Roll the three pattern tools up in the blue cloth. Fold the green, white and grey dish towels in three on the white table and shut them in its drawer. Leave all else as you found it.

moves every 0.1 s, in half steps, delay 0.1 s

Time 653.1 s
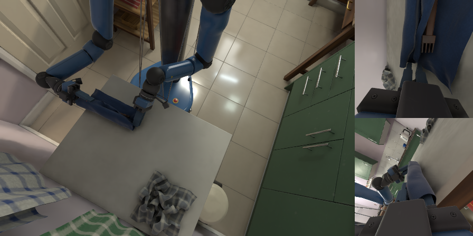C573 R418676318589505455467577445028e421671403 L469680295463556426526583550012e549676385

L531472491509500496500
L521460501516500492518
L513464504516500492500
L510474502511500495500
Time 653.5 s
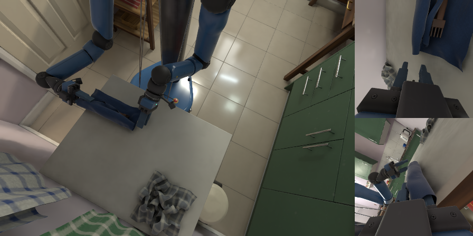C573 R418676318589505455467577445028e421671403 L475673294465563431529577556030e546676384

L505486502505500497500
hold
hold
L500500500
hold
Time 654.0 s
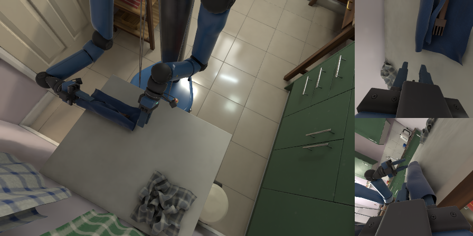C573 R418676318589505455467577445028e421671403 L476671294466566434531575559030e542677381

R501500502495498503500
R501500502489498505500
R501500502484500508500
R501500502479500508500
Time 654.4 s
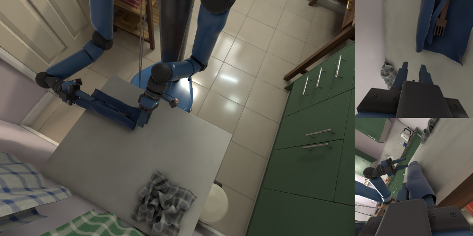C573 R418677318589505455466574441028e421671402 L476671294466566434531575559030e542677381

R501500502478498509500
R501500502477498512500
R501502502477500512500
R501502502479500511500
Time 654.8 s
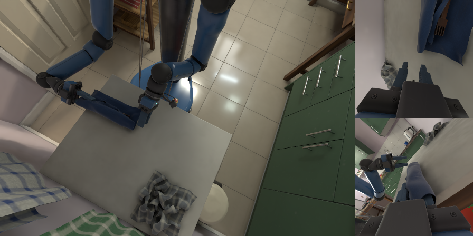C573 R419677319589505455461558428028e421672403 L476671294466566434531575559030e542677381

R501502502479498511500
R502502504477498512500
R502504504479498511500
R501504502479500511500
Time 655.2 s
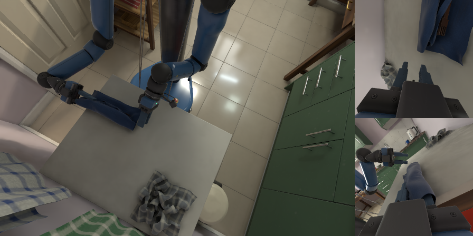C573 R419678319589505455457541419028e421672403 L476671294466566434531575559030e542677381

R501504502477500512500
R501502502479498511500
R501502502479498511500
R501504502477498512500
